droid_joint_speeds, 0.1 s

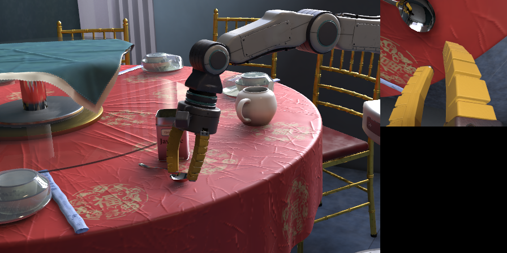R joints -15 72 30 62 125, 702 170 808, 26 7 -96, -91 35 -22, 32. Torso joints 399. Camera 915 1210 1254, -20 -93 -31, -97 23 -5

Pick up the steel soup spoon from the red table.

[0.05, -0.04, 0.06, -0.06, 0.00, 0.69, 0.000]
